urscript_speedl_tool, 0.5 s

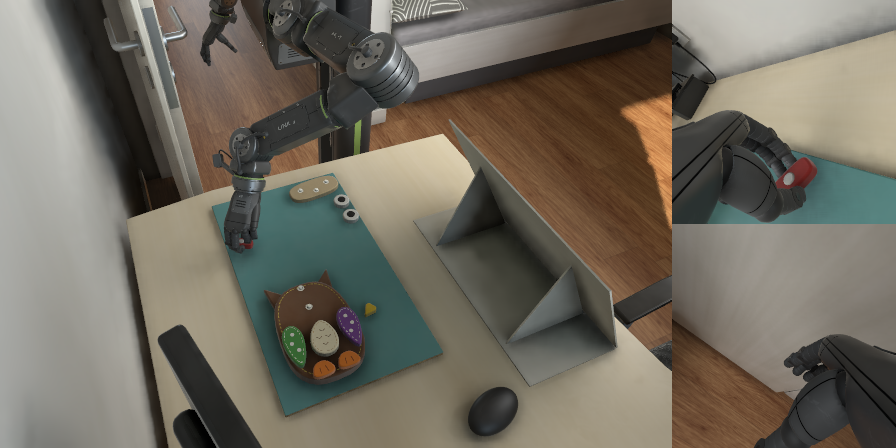R -384 883 1570, 27 96 8, -90 28 -34, 81, tips 13 -10 103, 18 89 104, 3 90 105, -11 90 102, -24 88 86. L -192 792 672, 0 100 0, 24 0 97, 16, tips 13 -24 104, 19 -53 105, 6 -52 104, -8 -33 50, -18 -34 45. Base. Camera 1571, 0 74 67, 100 0 0

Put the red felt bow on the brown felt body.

speedl(in_tool([0.000, 0.000, 0.000, 0.00, 0.00, 0.00]), a=5) # right
rq_move(0) # right
set_thumb([0.000, 0.000, 0.000]) # right
set_index([0.000, 0.000, 0.000]) # right
set_middle([0.000, 0.000, 0.000]) # right
set_ring([0.000, 0.000, 0.000]) # right
set_little([0.000, 0.000, 0.000]) # right
speedl(in_tool([-0.154, -0.087, -0.076, 0.00, 0.00, -0.52]), a=5) # left
rq_move(252) # left
set_thumb([0.000, 0.000, 0.000]) # left
set_index([0.000, 0.000, 0.000]) # left
set_middle([0.000, 0.000, 0.000]) # left
set_ring([0.000, -0.001, -0.004]) # left
set_little([0.000, 0.000, -0.002]) # left
set_base([0.000, 0.000, 0.000])
